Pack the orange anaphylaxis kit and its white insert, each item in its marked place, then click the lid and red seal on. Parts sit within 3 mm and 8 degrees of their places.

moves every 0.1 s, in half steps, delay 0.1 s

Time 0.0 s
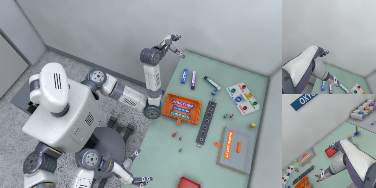C563 R498705277575550544538522410096t515488623i521606624m504606625r487607622l472604602e428687203 L546692419583554514510509401096t515512623i521394624m504394625r487393622l472396602e510745356

hold
Lm500502500
Li498500500m500519499r500511501l500502501
Li496500500m500544486r500542494l502524507
Li495500500m502555462r502563467l506554496
Lm502540456r503550448l507560468
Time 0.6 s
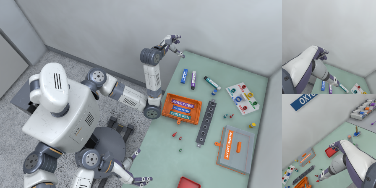C563 R498705277575550544538522410096t515488623i521606624m504606625r487607622l472604602e428687203 L546692419583554514510509401086t515512623i518394624m504429617r487424620l473412608e510745356

Li498500500l505537455
Ll501511465
Lm500501494l500500486
Lm500500495r500499495l500499494
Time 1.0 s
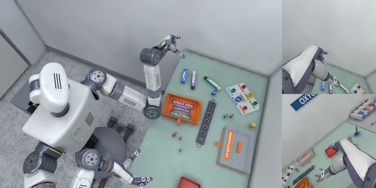C563 R498705277575550544538522410096t515488623i521606624m504606625r487607622l472604602e428687203 L546692419583554514510509401072t515512623i515395624m506457579r490461571l478462564e510745356

L502500500
L506502504502502500500r500500498
L515504511504504502500r500500499e501508518
L527506520508504504500e502514532
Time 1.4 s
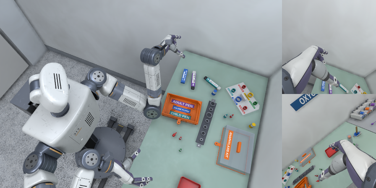C563 R498705277575550544538522410096t515488623i521606624m504606625r487607622l472604602e428687203 L547692419583554513509510401072t515512623i515394624m506457574r490460567l479461560e510745356

L538508528510506505500e501518544
L546512537512510507500e501522554
L553516545514514507500e498526568
L559522554514516507500e495528580
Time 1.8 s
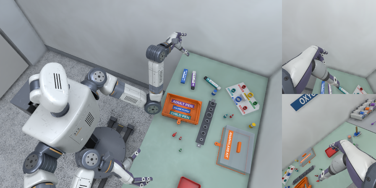C563 R498705277575550544538522410096t515488623i521606624m504606625r487607622l472604602e428687203 L555694426581557513503518402072t515512623i515394624m506457574r490460566l479461560e511748365

L560526562514516507500e491528588
L562530572513518509500e486526599
L557532580512520507500e477524609
L551530587508522504500e473516615
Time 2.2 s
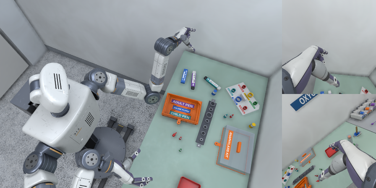C563 R498705277575550544538522410096t515488623i521606624m504606625r487607622l472604602e428688203 L567700438579561509490527404072t515512623i515394624m506457574r490460566l479461560e509754383

L543526589506526504500e467508618
L542522567510534507500e463502612
L551524521523546513500e458500600
L560534474535558522500e457500588
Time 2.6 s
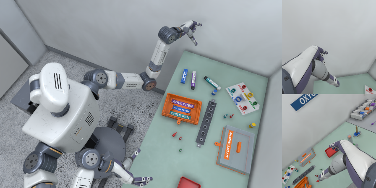C563 R498705277575550544538522410096t515488623i521606624m504606625r487607622l472604602e428687203 L577705453576564496469532410072t515512623i515394624m506457574r490460566l479461560e503756406

L558546443540564527500e457496578
L548558437538566526500e455494573
L536564440535566524500e456488569
L525568447531562522500e460482564
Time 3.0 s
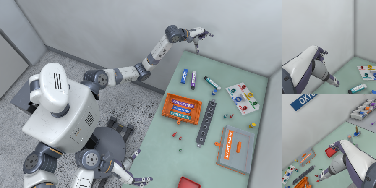C563 R498705277575550544538522410096t515488623i521606624m504606625r487607622l472604602e428687203 L587716442559580486429542443072t515512623i515394624m506457574r490460566l479461560e494755422

L515568455525558520500e462478560
L506566460519554519500e467476554
L498562466515550517500e469472550
L494556472511544515500e471472542
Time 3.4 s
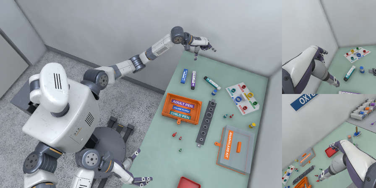C563 R498705277575550544538522410096t515488623i521606624m504606625r487607622l472604602e428688203 L589729434540590480409537482072t515512623i515394624m506457574r490460566l479461560e487750435

L491548477507538512500e478470537
L491540483505532510500e480472531
L491534489504526508500e482476527
L490528493502520506500e487480521
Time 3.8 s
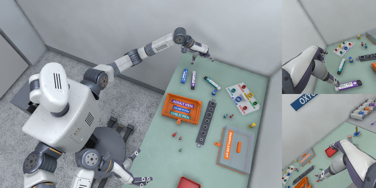C563 R498705277575550544538522410096t515488623i521606624m504606625r487607622l472604602e428687203 L587739429527594477405529508072t515512623i515394624m506457574r490460566l479461560e482744443

L492520496502516504500e489484515
L494512496500512504500e493486512
L496508498e496492508
hold
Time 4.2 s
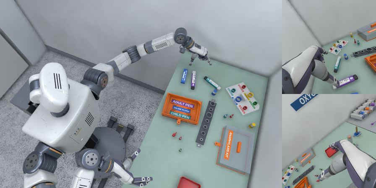C563 R498705277575550544538522410096t515488623i521606624m504606625r487607622l472604602e428687203 L585743428521594475405526518072t515512623i515394624m506457574r490460566l479461560e480741446

hold
L500530500498502500500
L500562500494502502500t500495502i500505502
L500594502488504503500t500488502i500511502
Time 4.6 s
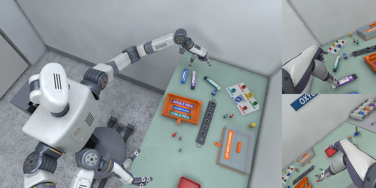C563 R498705277575550544538522410096t515488623i521606624m504606625r487607622l472604602e428687203 L585746428520594473405526519072t515512623i515395624m506457574r490460566l479461560e479741446

L500604504482504503500i500511501
L500606502482504503500t500488500i500512500
L500592502486504501500t500491499i500510499
L500572500492504502500t500491499i500512500
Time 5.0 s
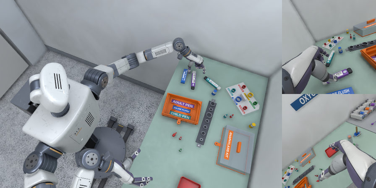C563 R498705277575550544538522410096t515488623i521606624m504606625r487607622l472604602e428688203 L585767428518591462405526519049t515497625i515410625m506457574r490460566l479461560e477752441

L500554500494502502500t500489500i500513500
L500532500t500488500i500512500
Lt500489500i500505500
Lt500502500
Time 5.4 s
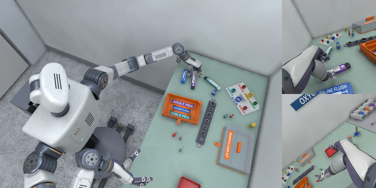C563 R498705277575550544538522410096t515488623i521606624m504606625r487607622l472604602e428688203 L585776428516589458405526519028t515484624i516425625m506457574r490460566l479461560e477756438

Lt501491499i501513498m500500499r500500499l500500499
Lt500497500i500502500m501500500r499500500l501500500
Lt501486498i501512498m500500499r500500499l500500499
L500510500t499501500i499495501m500500501r500500501l500500501
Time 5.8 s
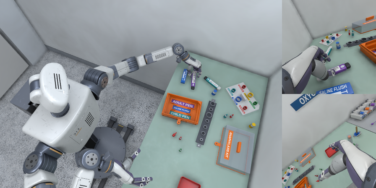C563 R498705277575550544538522410096t515488623i521606624m504606625r487607622l472604602e428688203 L585776428516590459405526519017t516476624i516432625m506457573r490460566l479461559e477756438

L500528500
L500542500
L500542500
L500534500r500500499
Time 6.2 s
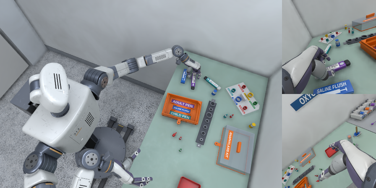C563 R498705277575550544538522410096t515488623i521606624m504606625r487607622l472604602e428688203 L585783428516590459405526519022t515479624i515427626m506457574r490460567l478461560e476759436

L500524500l500500499
L500512500500498500500t500495500i500505500
L500506500
L500506500i500506500
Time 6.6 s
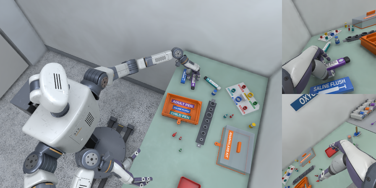C563 R498705277575550544538522410096t515488623i521606624m504606625r487607622l472604602e428688203 L585786428517590459405526518018t515476624i515430626m506457574r490460566l478461559e476760435

Lt500497501i500506500
Li500506500
Lt499501500i500502499
Lt500493498i501509497m500500499r500500499l501500499
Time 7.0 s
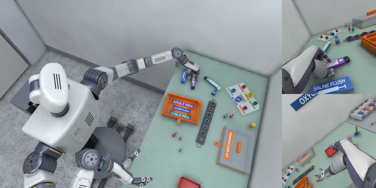C563 R498705277575550544538522410096t515488623i521606624m504606625r487607622l472604602e428688203 L585786428517590459405526518013t516473625i515434626m506457574r490460566l478461559e476760435

Lt500485495i502516494m500500497r500500497l501500497
Lt501479493i503520493
Lm500500497r500500497l501500497
Lm500500497r500500497
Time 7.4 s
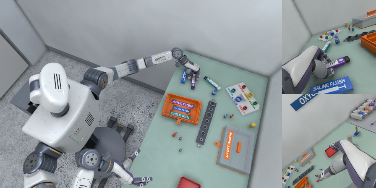C563 R498705277575550544538522410096t515488623i521606624m504606625r487607622l472604602e428688203 L585786428517590459405526518011t516472624i515436625m506457572r490460563l479461557e476760435

L500498498t500488497i502513497m500500497l501499498
L498478494500496500500m500500497r500500497l500500498
L493456488500488498500t500490498i501511497m500500497l500500498
L484448471500474498500t501492498i501509497m500500497r500499497l500500498
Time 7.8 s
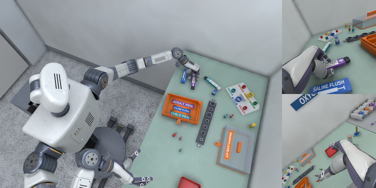C563 R498705277575550543538522410096t515488623i521606624m504606625r487607622l472604602e428688203 L584784427517590459405526516011t515472624i516436625m506457568r490460560l479460554e475760436

L473454452498460496500i501508498m500500497l500499498
L466466438496450494500t501488497i501510497m500500497
L464472434496444494500t502486496i502512496m500499498r499499499l500499499
L466478434498442494500t502484496i502514496l500499499e466568432
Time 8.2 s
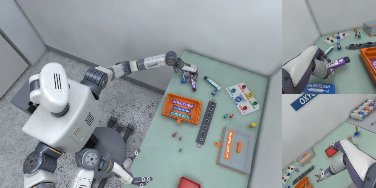C563 R498705277575550544538522410096t515488623i521606624m504606625r487607622l472604602e428688203 L579776418531589466405529488012t515473624i515436625m506456564r490459557l479460552e465765437

L470478436498440492500t502482495i503516495m500499499r500499499e486574405
L472482438500440492500t502480494i503518494r500498499
L470484438500440494500t502479493i503519493l500499500
L470488438502440494500
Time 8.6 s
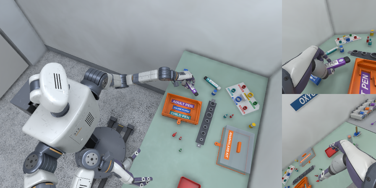C563 R498705277575550543538522410096t515488623i521606624m504606625r487607622l472604602e428687203 L573772406547586482420533451012t515472624i516437625m506455563r490458556l478459551e460779420

L470490436502440494500
L470492430502440496500
L468494426504442496500e528508400
L470502426504448498500e532496442
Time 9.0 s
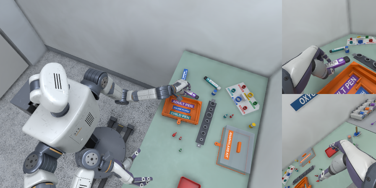C563 R498705277575550543538522410096t515488623i521606624m504606625r487607622l472604602e428687203 L567769394554584504448537423011t515472624i515436625m506455563r490457556l478458551e462787395

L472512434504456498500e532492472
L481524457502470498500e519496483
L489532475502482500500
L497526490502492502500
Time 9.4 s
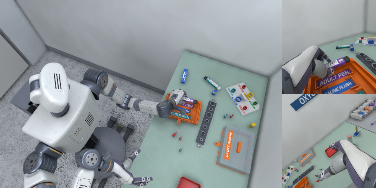C563 R498705277575550543538522410096t515488623i521606624m504606625r487607622l472604602e428687203 L561773383553582521473540412011t515472624i515436625m506455563r490457556l478458551e467787385

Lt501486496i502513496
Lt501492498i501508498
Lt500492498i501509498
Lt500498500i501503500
